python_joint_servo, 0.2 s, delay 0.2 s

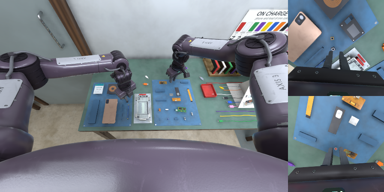R joints 90 18 -125 57 -59 17 103, 602 -196 39, 0 0 -100, -51 86 0, 18. L joints 80 28 -102 91 -73 -10 17, 462 99 46, 0 0 -100, 68 -73 0, 18. Torso joints 771. Base. Head 0 60. Camera 124 0 661, 49 0 -87, 0 -100 0
right.servo_j([1.563, 0.322, -2.177, 0.999, -1.031, 0.302, 1.806])
right.gripper.move(0.018)
left.servo_j([1.388, 0.480, -1.778, 1.593, -1.280, -0.173, 0.289])
left.gripper.move(0.018)
torso.move(0.771)
base.move(0.000, 0.000, 0.000)
head.move(-0.002, 1.050)

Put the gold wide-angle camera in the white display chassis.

left.servo_j([1.363, 0.542, -1.754, 1.549, -1.273, -0.172, 0.405])
